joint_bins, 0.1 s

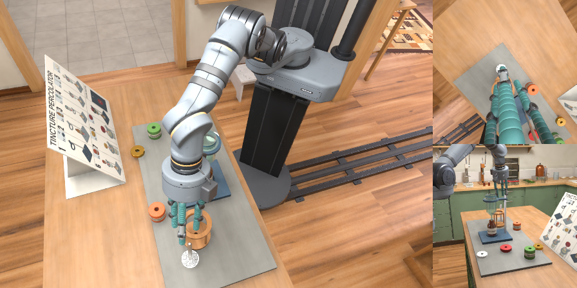R joints 20 -20 48 69 -6 55 -71, 750 -21 1040, 28 11 -96, 76 -64 15, 46. Torso joints 852. Camera 978 138 1723, -57 -24 -78, -45 89 6

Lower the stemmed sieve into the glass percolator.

127 128 131 126 128 126 130 91 128
